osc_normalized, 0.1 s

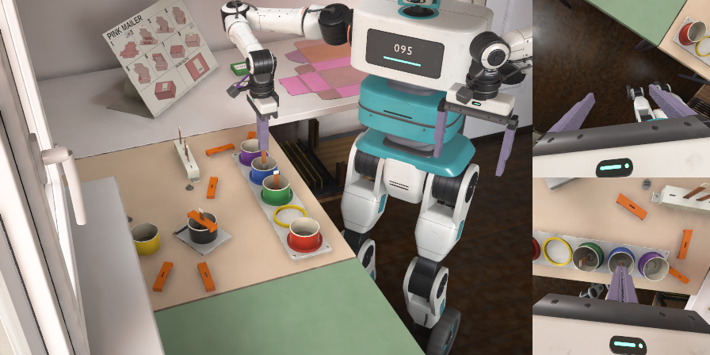R 308 -326 120, 0 0 -100, -61 -79 0, 1. L 358 257 298, 0 0 -100, 0 -100 0, 128. Base. Camera 1559 535 1079, -67 -46 -58, -55 84 -3

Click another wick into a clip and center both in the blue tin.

[0.000, 0.000, -0.055, 0.000, 0.000, 0.000, 1.00, 0.000, 0.000, 0.000, 0.000, 0.000, 0.000, -1.00, 0.000, 0.000, 0.000]
